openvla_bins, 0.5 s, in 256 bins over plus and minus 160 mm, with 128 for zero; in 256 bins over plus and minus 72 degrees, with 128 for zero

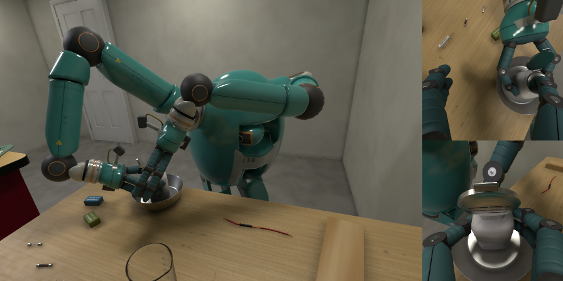R -152 113 627, 89 22 41, 33 32 -89, 49, tips 0 -33 145, 12 33 146, -12 34 146. L -149 87 533, -51 84 21, -9 -29 95, 126, tips 0 80 143, 12 -74 146, -12 -74 146. Camera 389, -8 -92 -38

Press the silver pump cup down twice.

128 128 128 128 128 128 70 128 128 128 128 128 128 128 128 128 128 131 129 128 128 128 247 128 124 130 128 128 128 128 128 128
